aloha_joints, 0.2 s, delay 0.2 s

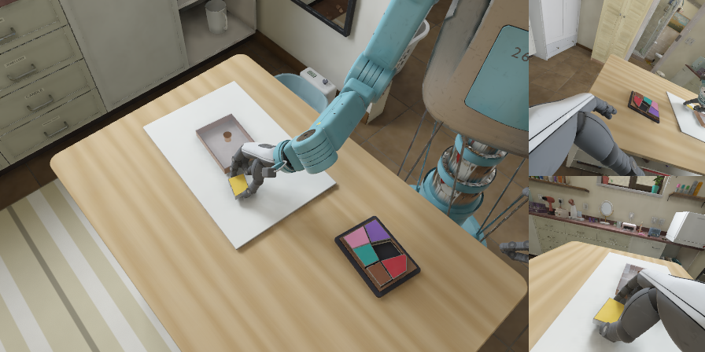R joints 12 11 4 96 -36 -98 122, 427 -465 862, 42 -27 -87, -55 -84 0, 27, tips 15 17 124, 15 76 125, 7 44 71. L joints -1 45 -31 132 47 -46 73, 308 70 939, -21 -85 -49, -93 2 36, 96, tips 15 12 123, 21 -106 124, 4 -106 125. Torso joints 373. Base. Camera 879 -169 1667, -50 -26 -82, -46 89 0
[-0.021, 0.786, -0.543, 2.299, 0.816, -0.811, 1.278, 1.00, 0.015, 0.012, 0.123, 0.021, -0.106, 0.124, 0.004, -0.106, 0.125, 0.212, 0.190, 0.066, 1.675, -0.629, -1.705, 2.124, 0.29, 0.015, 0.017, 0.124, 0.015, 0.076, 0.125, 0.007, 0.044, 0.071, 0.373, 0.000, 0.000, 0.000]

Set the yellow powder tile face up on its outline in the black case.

[-0.020, 0.785, -0.543, 2.299, 0.815, -0.812, 1.279, 1.00, 0.015, 0.012, 0.123, 0.021, -0.106, 0.124, 0.004, -0.106, 0.125, 0.149, 0.171, -0.041, 1.843, -0.654, -1.743, 2.023, 0.13, 0.015, 0.025, 0.123, 0.015, 0.069, 0.125, 0.007, 0.044, 0.066, 0.373, 0.000, 0.000, 0.000]
